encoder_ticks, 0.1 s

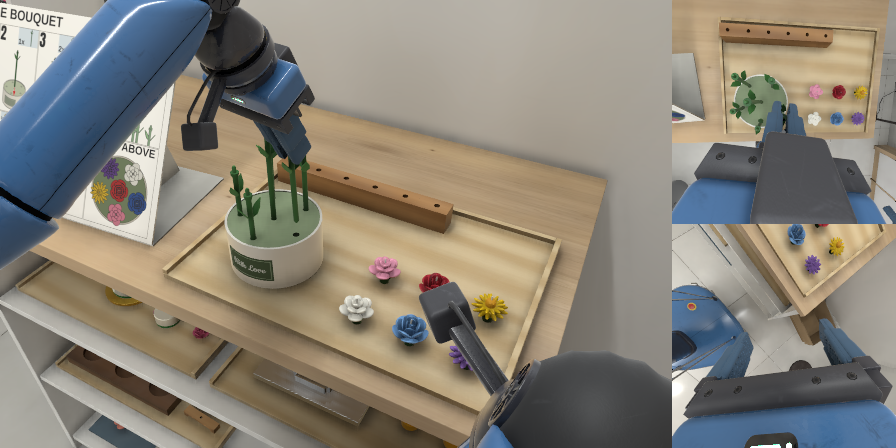R joints 8 -32 136 15 -79 104, 331 -196 985, 45 19 -88, 84 -42 34, 94. L joints -14 7 115 -3 -95 6, 539 116 1048, 45 -6 -89, -12 -99 0, 10. Torso joints 804. Base. Camera 90 -211 1375, 67 40 -62, 51 -86 -1
2144,1678,3595,2218,1153,3236,94,1893,2127,3352,2016,968,2113,10,804,0,0,2048

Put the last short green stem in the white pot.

2144,1679,3595,2217,1153,3236,94,1893,2124,3353,2016,970,2113,0,804,0,0,2048
